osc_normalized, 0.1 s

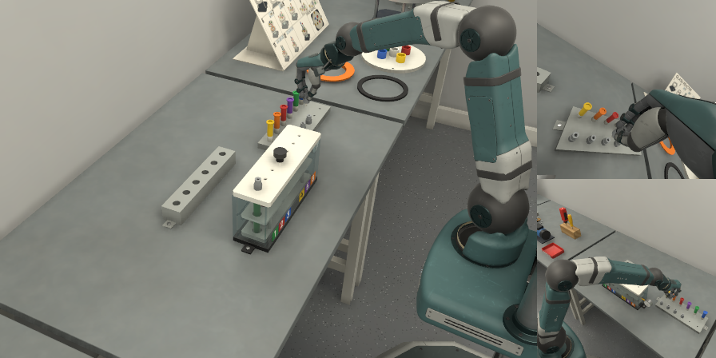R 596 -221 160, 6 -4 -100, 92 -40 7, 4, tips 16 36 124, 23 54 125, 6 56 126. Base. Camera 24 1015 938, 38 -69 -62, -87 -49 2

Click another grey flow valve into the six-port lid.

[-0.027, 0.139, 0.039, 0.001, 0.009, 0.062, 1.00, 0.000, 0.000, 0.000, 0.000, 0.000, 0.000, 0.000, 0.000, 0.000, 0.000, 0.000, 0.000]
